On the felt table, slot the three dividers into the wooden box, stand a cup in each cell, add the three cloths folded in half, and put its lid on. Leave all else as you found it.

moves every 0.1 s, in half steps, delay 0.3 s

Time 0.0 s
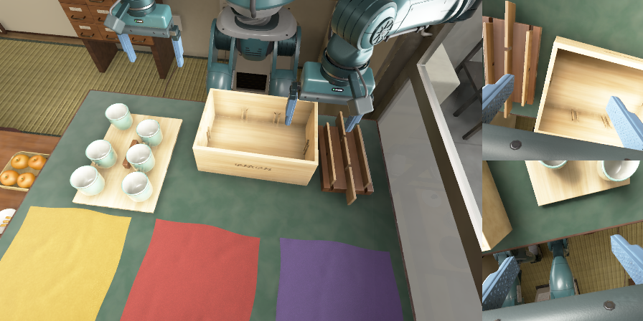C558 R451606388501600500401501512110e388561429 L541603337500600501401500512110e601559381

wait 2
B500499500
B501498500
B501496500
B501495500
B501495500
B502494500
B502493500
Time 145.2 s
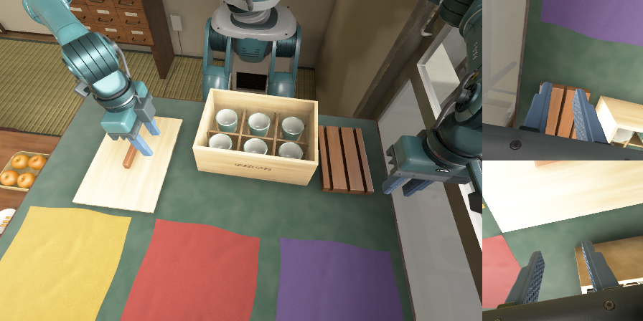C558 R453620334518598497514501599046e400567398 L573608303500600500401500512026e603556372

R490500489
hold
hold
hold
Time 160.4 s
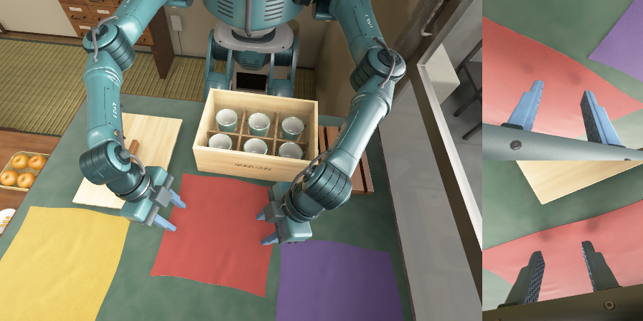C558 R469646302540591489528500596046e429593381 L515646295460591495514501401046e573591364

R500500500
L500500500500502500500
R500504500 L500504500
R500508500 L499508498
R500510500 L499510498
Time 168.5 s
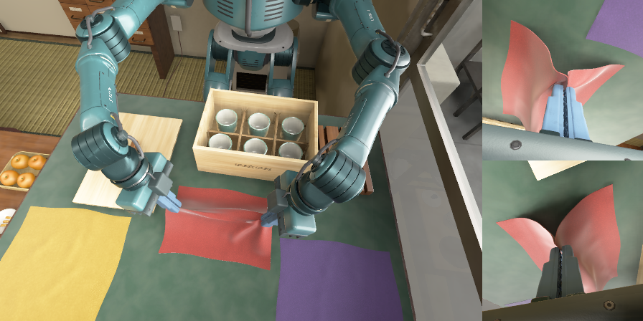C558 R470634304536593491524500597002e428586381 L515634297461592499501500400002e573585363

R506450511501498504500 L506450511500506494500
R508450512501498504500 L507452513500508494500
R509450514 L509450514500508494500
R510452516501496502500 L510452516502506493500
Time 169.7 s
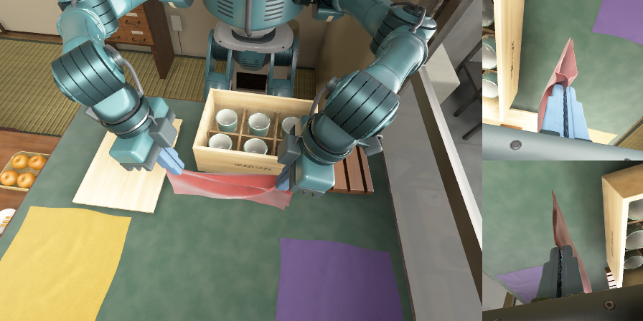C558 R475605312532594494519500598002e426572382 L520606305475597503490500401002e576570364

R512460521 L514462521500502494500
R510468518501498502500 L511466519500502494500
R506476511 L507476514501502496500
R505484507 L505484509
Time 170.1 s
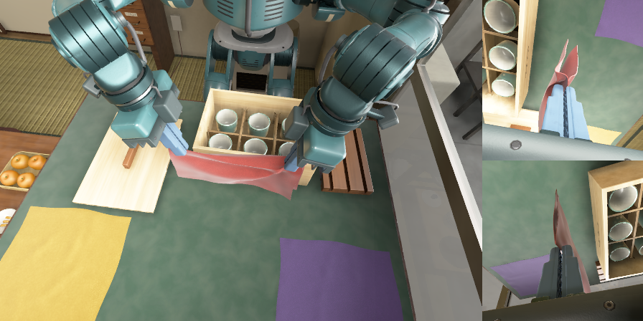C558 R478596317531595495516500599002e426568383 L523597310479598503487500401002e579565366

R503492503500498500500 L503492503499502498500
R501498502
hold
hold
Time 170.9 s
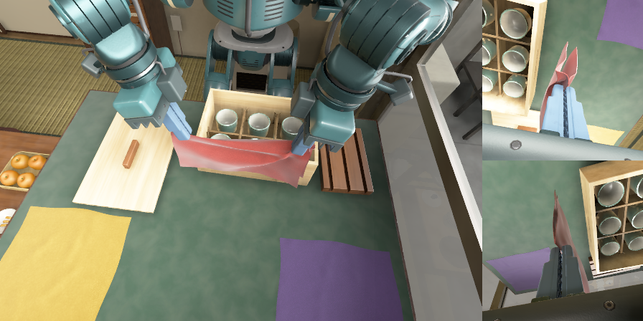C558 R480590320531595495514500599002e427565383 L525591313483599502485500401002e580561367

R505500513502500499500 L505500513502500499500
R506500523 L508500523501500497500
R509500531503500501500 L511500532503500497500
R514500540504500501500 L512500540503500497500
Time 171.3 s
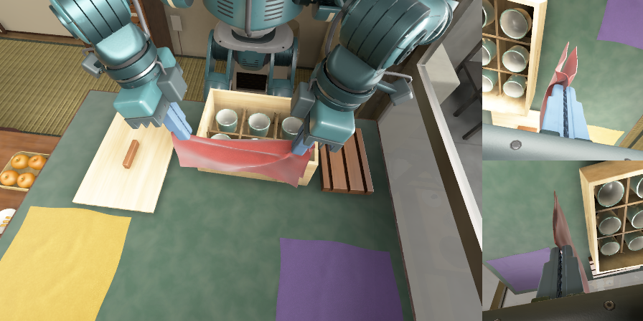C558 R480590320531595495514500599002e427565383 L525591314483599502485500401002e580561367

R516498545 L516500545505500496500
R515500548504500499500 L517500547504500494500e537496515
R515500548504500499500 L515498550e535484515
R517500547506500500500 L515498548503500497500e534480518
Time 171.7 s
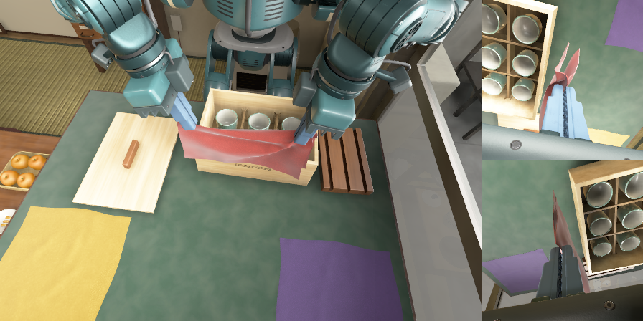C558 R482590326531595497515498599002e423565384 L527591320485599504485502401002e586562368

R517498547 L517500547505500496500e531486517
R517500547504500501500 L517500547504500494500e529494515
R515500548504500499500 L517500549504500494500e527490516
R515500548504500499500 L515500548505502496500e526482519
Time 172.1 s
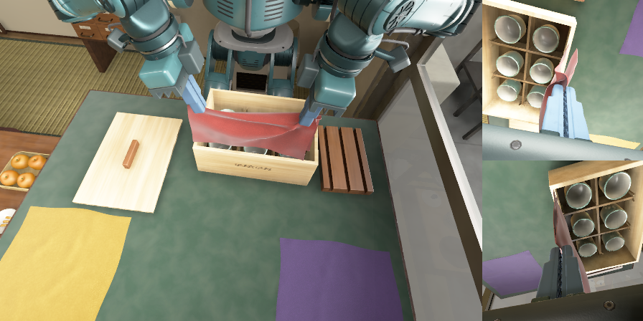C558 R485590337531595500515496599002e419566386 L530590330488599506486504401002e594560371

R514500546504500499500 L515500548505502496500e526484519
R514500546506498500500 L513500548505500496500
R512500547508498499500 L512500547507500495500
R512502545508500499500 L512500545509500495500
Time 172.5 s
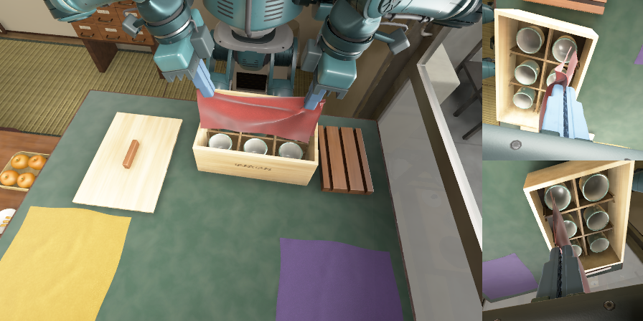C558 R488590345532595502515493599002e416567388 L534591339491599508486507401002e600557375

R510502545510500499500 L510502545509500497500
R510500545510500499500 L510502545509500497500
R510500545508500499500e488496508 L510502545509500497500
R509504543508500499500 L507504544509502497500
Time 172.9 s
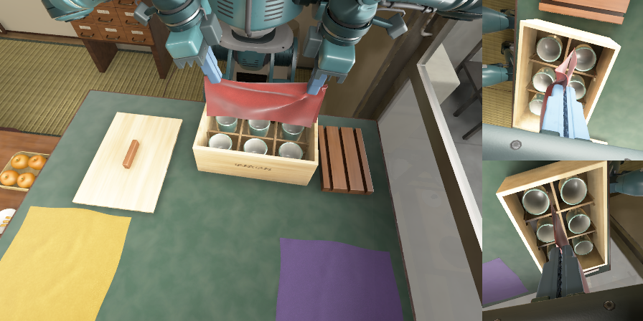C558 R491590356532594506515488598002e414567389 L537590350494599513486512402002e604556377

R508508540508500499500 L508508540508502497500
R506514530508500497500 L506514530508500497500
R505520520506500498500 L503520520506500498500
R502524512 L502524512504500499500
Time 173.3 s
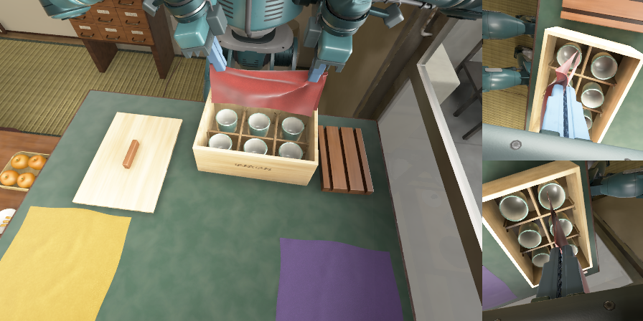C558 R493590365533594511515483597002e412567390 L538591358496598518486518403002e607557379

R501526508504500501500 L503526508504500499500
R502526506 L501526504
R501526502504500499500 L499526503504500499500
R499526503504500499500 L499526504e504506501
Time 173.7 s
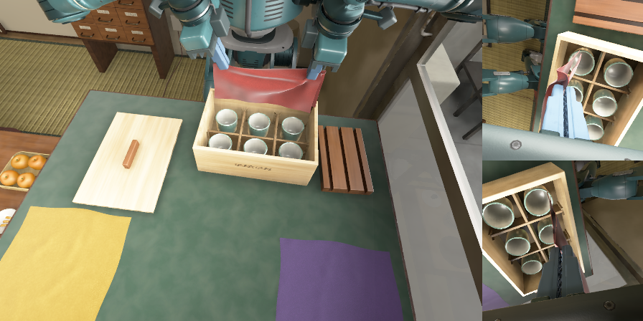C558 R494594371534593516514478597002e411570390 L539595364498597523486522404002e609559379

R499528504 L499526504503500501500e504508501
R501522504502500499500 L501520504503500501500e504508501
R501516502 L503516501e502506499
hold
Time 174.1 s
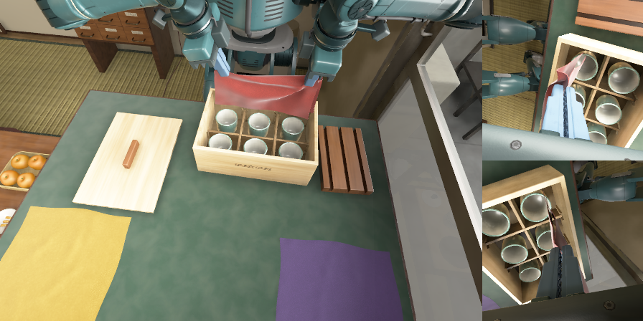C558 R495599372534592518514476596002e410573390 L539600365499597525486525404002e609561379

hold
R500500500
L500500500
hold
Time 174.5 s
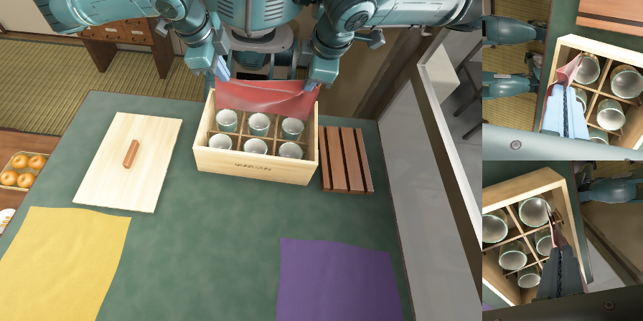C558 R495603372535592519514474596002e409575390 L540604366499596526486526404002e610562379

hold
hold
R500502506503500501500 L500502506502500499500
R500504511504500501500 L498504511504500499500
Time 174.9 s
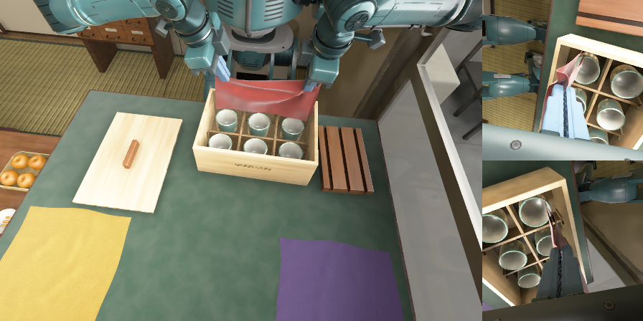C558 R495603372535592519514474596002e409575390 L540604366498597526486526404002e610562379

R498508511506500500500 L498508511506500498500
R496510508506500498500 L498512507506500500500
R497514497504498499500 L499514496504500501500
R497518486 L497516486
R498518482503500501500 L496516482502500499500
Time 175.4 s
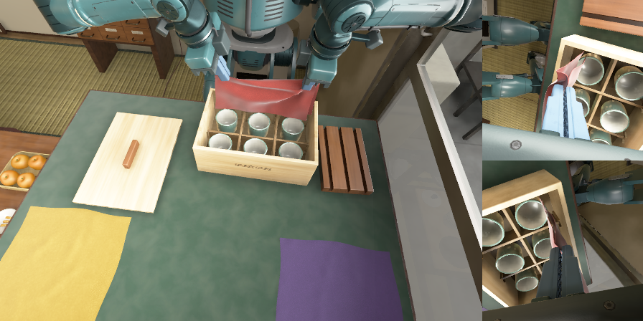C558 R494604374534591522514472595002e409576391 L539605368499596528486528405002e610563379

R495516480 L497516480
R497516480 L497516480
R496518478 L496518478
R496518478 L498518477
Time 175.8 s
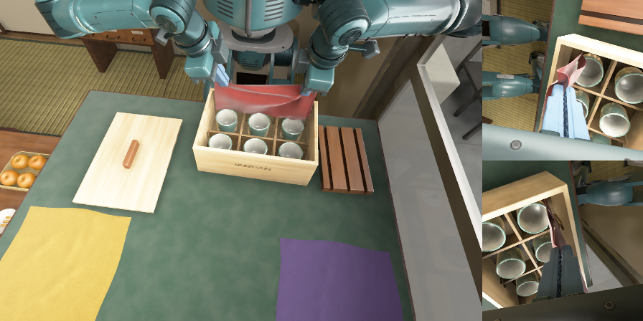C558 R494607372535591524514470594002e409578390 L539608366499595531486530406002e609564378

R496518478 L498518477
R496518476 L496518478
R496520476 L496520476
R496520476 L498520475
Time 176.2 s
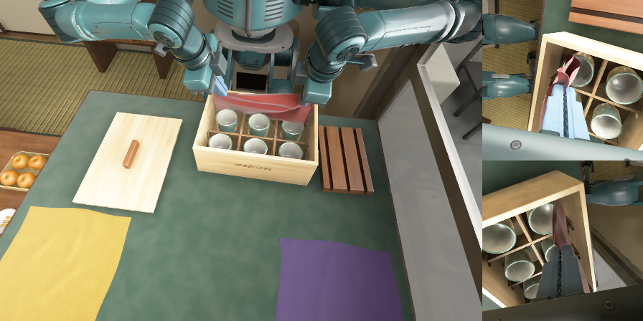C558 R493611368535591524514469594002e410580390 L538612361499595531487531406002e607566376

R496518478 L498518475500500500500
R496518478 L496518478
R496518478 L496518478
R497518480 L497518480
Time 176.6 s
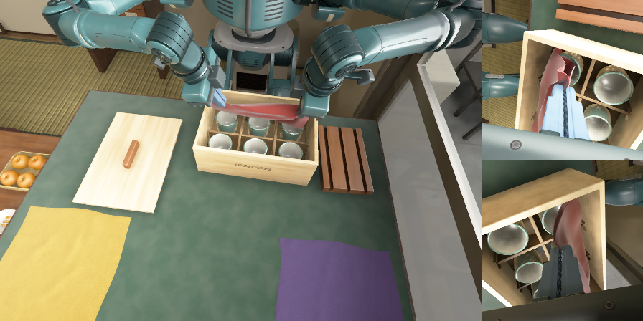C558 R492615363535591524514469594002e411582389 L538616356499595531487531406002e605568374

R497518480 L497518480
R497520480 L497520480
R497520480 L497520480
R495520480 L497518480
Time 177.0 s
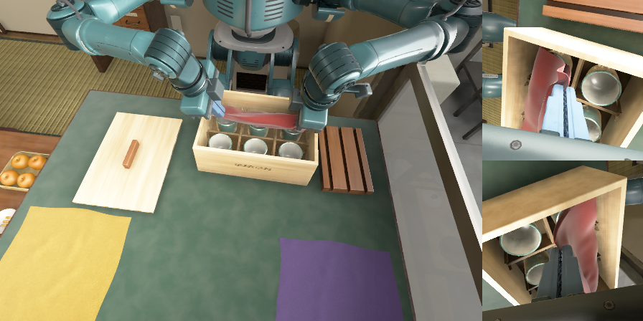C558 R492619358535591524514470594002e412583388 L537620352499595531486531406002e603570373

R496518482 L498518482
R498516484502500499500 L498516484
R499514485 L499514485
R497514486500500500500 L500514487
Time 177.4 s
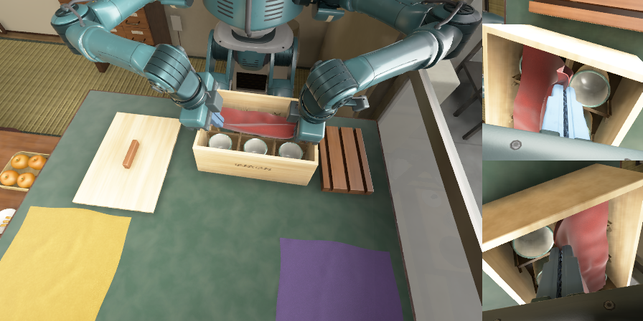C558 R491623354535591524514470594002e414585387 L536624347499595531487531406002e600572371

R498514488 L498514488
R498514488 L498514488
R498514488 L498514488
R499514490 L499514490
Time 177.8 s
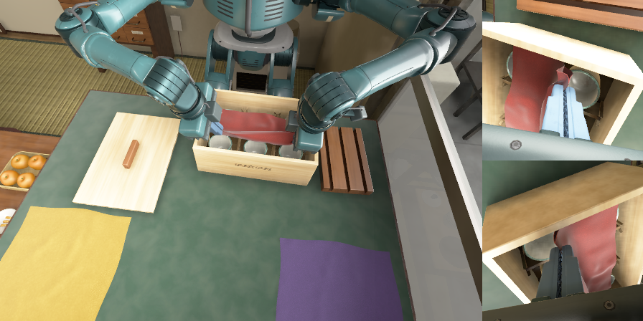C558 R491626351535590525514469594002e415587387 L536627344499595531487531406002e599574370

R499514492 L499514490e490498495
R499512492 L499512492
R498510494 L500510494
R498510494 L501510496
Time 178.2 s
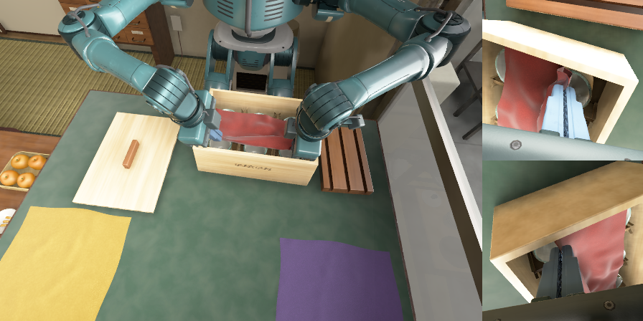C558 R490629348535590525514469594002e416588386 L535630342499595531487531406002e597575369

R499508496 L501508496
R499506498 L499506498
hold
L500500500
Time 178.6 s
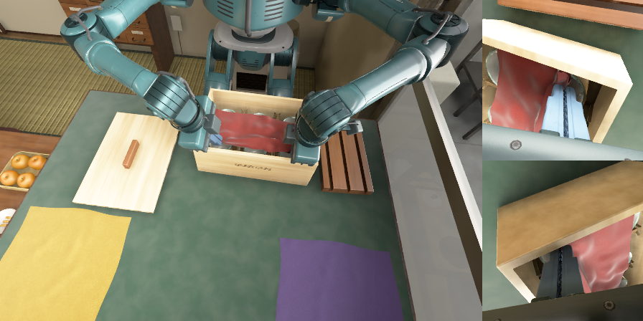C558 R490632347535590524514469594002e417589386 L535632340499595531487531406002e596575369

hold
R500498500500500500515 L500500500502500499515
L500500500
L500500500500500500500
R500500500
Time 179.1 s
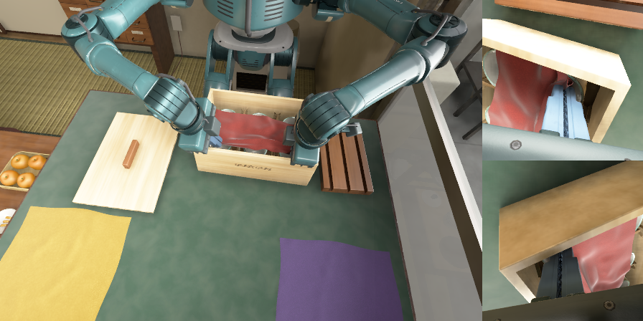C558 R490633347535590524514469594002e417589386 L535633340499595531487531406002e596575369

hold
hold
R499496498 L500494500
R499490498498500501500 L499488498498500501500
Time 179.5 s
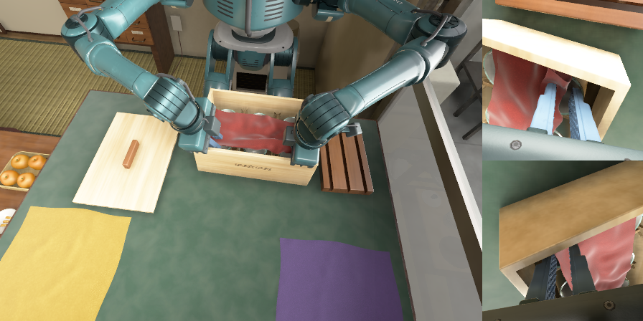C558 R490632346535590524514469594017e417589386 L535633340499595531487531406017e596575369

R499482498 L499484498496500501500
R499478498496500501500 L501480497
R499478496496500499500 L501478497496500499500
R499478496496500499503 L501478496494500500503
R496476495494500500500 L501476496494500502500
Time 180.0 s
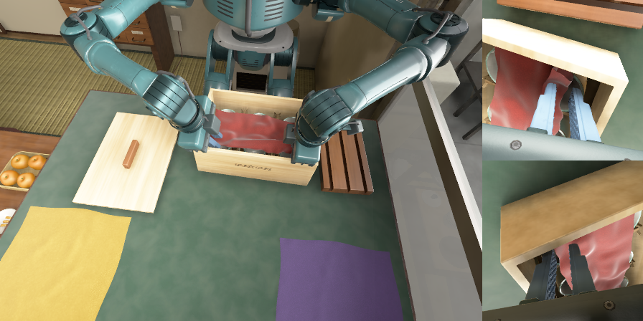C558 R490630346535591524514470594017e417588386 L535631340499595530487530405017e596575369

R496470495490500501500 L504470492493500505503
R494466494489500500500 L505464490491500505500
R493464492489500500505 L507464489489500506503
R486464486489502500500 L507466485489500506500
